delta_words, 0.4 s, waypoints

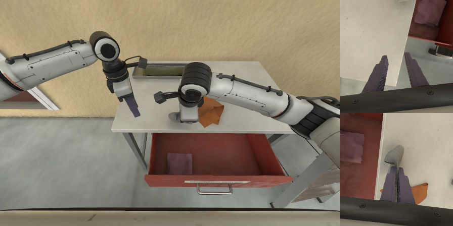R 52 422 326, -2 93 36, -2 -36 93, 4. L -142 417 344, 11 99 0, 34 -4 -94, 39. Base. Head 0 52. Camera 1328, 0 79 62, 100 0 0

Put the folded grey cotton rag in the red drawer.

R up 19 away 2 tipnear 9 cw 2 close 4 L right 0 B500500500 E500501
